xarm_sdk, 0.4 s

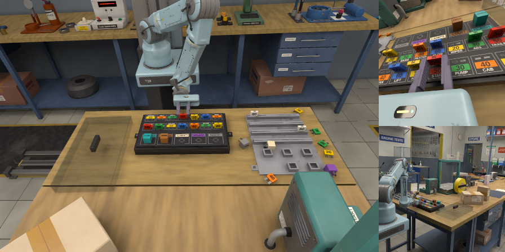R 508 125 919, 98 -3 -19, -3 -100 1, 26. Base. Camera 1229 185 1485, -75 -3 -66, 1 100 -5
arm.set_servo_cartesian([507.8, 125.4, 918.8, 178.3, -78.9, 0.1])
arm.set_gripper_position(311)
base.move(0.0, 0.0, 0.0)

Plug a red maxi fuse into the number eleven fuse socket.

arm.set_servo_cartesian([508.6, 125.6, 908.2, 175.6, -78.9, 2.8])
arm.set_gripper_position(194)
base.move(0.0, 0.1, 0.0)
